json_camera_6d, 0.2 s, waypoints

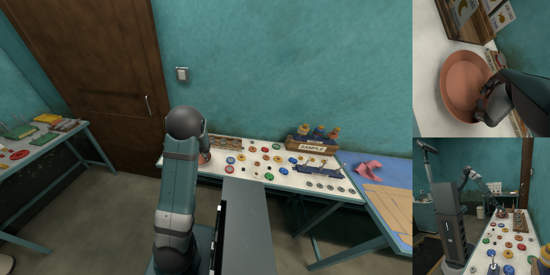R 1 136 919, 26 77 59, -19 -56 81, 5, tips 17 33 106, 18 62 109, 6 43 74. Base. Head -79 39. Camera 1497, 0 -77 -63
{"arm": {"position": [0.001, 0.136, 0.919], "rotation": [-0.948, 0.318, 0.000, -0.186, -0.556, 0.810], "gripper": 0.005, "thumb": [0.017, 0.033, 0.106], "index": [0.018, 0.062, 0.109], "middle": [0.006, 0.043, 0.074]}, "base": [0.000, 0.000, 0.000], "head": [-1.385, 0.685]}

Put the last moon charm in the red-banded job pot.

{"arm": {"position": [0.002, 0.128, 0.914], "rotation": [-0.959, 0.283, 0.018, -0.153, -0.569, 0.808], "gripper": 0.005, "thumb": [0.017, 0.032, 0.106], "index": [0.018, 0.061, 0.109], "middle": [0.006, 0.043, 0.074]}, "base": [0.000, 0.000, 0.000], "head": [-1.384, 0.686]}
